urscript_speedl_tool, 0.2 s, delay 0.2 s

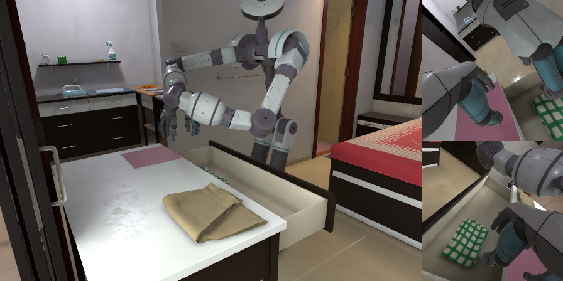R -124 440 1586, -2 100 -1, 51 0 -86, 65, tips 21 15 153, 30 101 154, 6 101 154. L -237 442 1511, -2 100 -2, 54 0 -84, 65, tips 21 -15 153, 30 -101 154, 6 -101 154. Base. Camera 1394, -1 30 95, 100 3 0

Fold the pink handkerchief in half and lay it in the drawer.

speedl(in_tool([-0.145, 0.003, 0.011, 0.03, 0.05, 0.02]), a=5) # right
rq_move(106) # right
set_thumb([0.000, 0.000, 0.000]) # right
set_index([0.000, 0.000, 0.000]) # right
set_middle([0.000, 0.000, 0.000]) # right
speedl(in_tool([-0.174, 0.005, 0.012, 0.01, 0.02, 0.04]), a=5) # left
rq_move(105) # left
set_thumb([0.000, 0.000, 0.000]) # left
set_index([0.000, 0.000, 0.000]) # left
set_middle([0.000, 0.000, 0.000]) # left
set_base([0.000, 0.000, 0.00])
